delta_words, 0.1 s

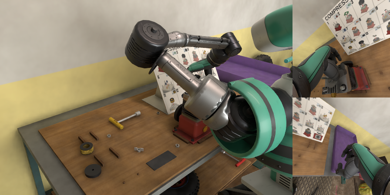R 601 294 1054, -1 100 0, -33 0 94, 12, tips 17 28 107, 18 66 108, 6 43 74, -10 41 66, -21 38 59. L 204 396 866, -2 100 2, 78 3 -63, 4, tips 20 -33 106, 18 -61 108, 7 -44 72, -10 -41 64, -22 -40 58. Base. Camera 578, 0 46 89, 100 -1 0

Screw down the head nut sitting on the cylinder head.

R left 2 near 1 tipaway 0 open 1t499500500i500500500m500500500r500500499l500500500 L left 1 down 1 near 7 open 2t496501501i500499500m500500502r500501501l501501501 B500500500
